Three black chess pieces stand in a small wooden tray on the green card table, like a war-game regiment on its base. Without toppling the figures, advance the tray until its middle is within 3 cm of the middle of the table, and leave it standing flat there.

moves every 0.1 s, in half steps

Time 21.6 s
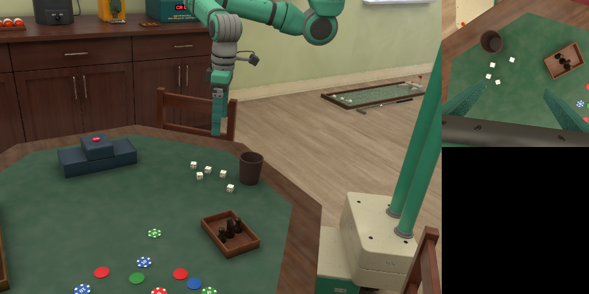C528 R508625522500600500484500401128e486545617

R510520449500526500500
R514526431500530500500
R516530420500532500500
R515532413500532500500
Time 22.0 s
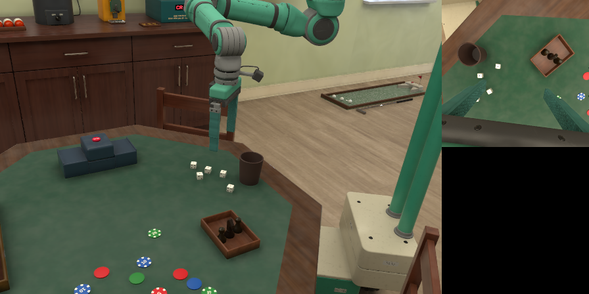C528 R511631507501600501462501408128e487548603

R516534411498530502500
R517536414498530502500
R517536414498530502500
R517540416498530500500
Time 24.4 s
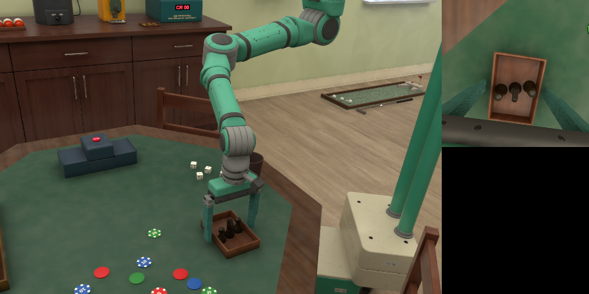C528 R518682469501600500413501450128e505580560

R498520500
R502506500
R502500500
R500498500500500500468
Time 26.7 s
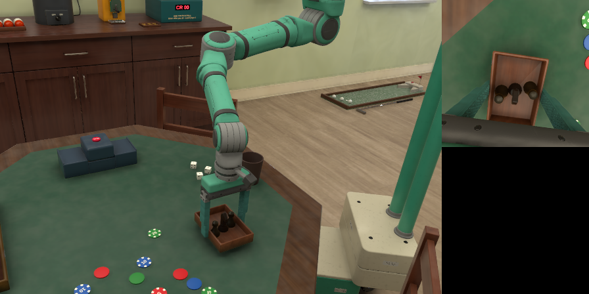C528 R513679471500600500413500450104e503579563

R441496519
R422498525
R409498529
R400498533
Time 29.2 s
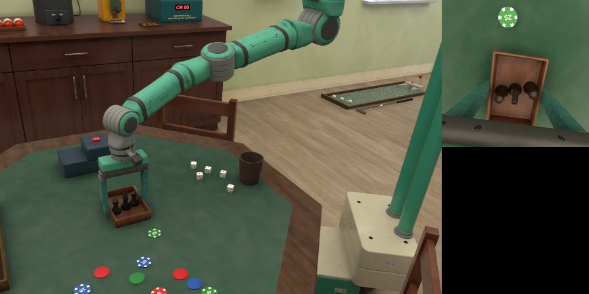C528 R441683494500600500413500450104e504588564

hold
R500500500
hold
R500496500
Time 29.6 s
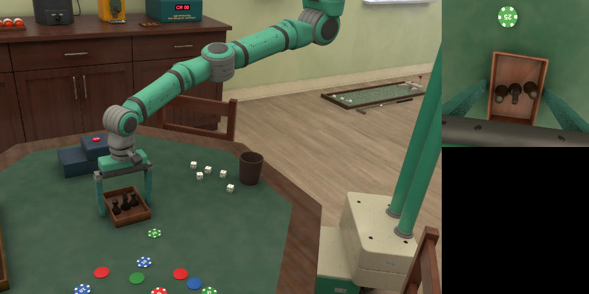C528 R441683494500600500413500450128e504588564

R500484500
R500462500
R500434500
R500412500
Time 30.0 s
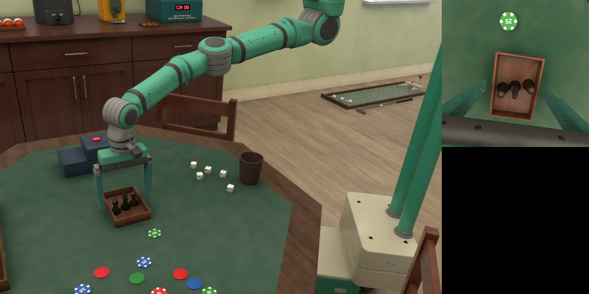C528 R441675494499600500413499450128e500582568

R500406500
R500414500
R500438500
R502464500
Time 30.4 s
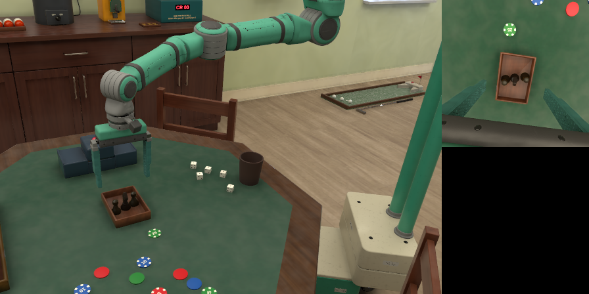C528 R441658494499600500413499450128e496572573

R502486500
R500496500
hold
hold
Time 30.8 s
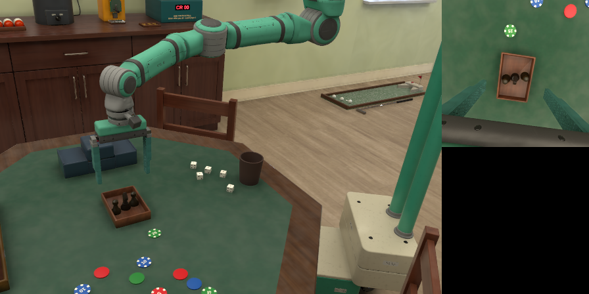C528 R441656494500600500413500450128e496571573

hold
hold
hold
hold
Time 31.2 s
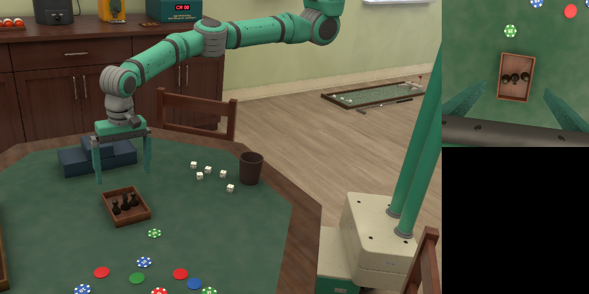C528 R441656494500600500413500450128e496571573

hold
hold
hold
hold
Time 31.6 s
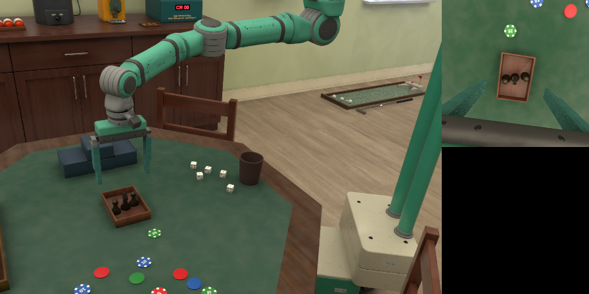C528 R441656494500600500413500450128e496571573

done
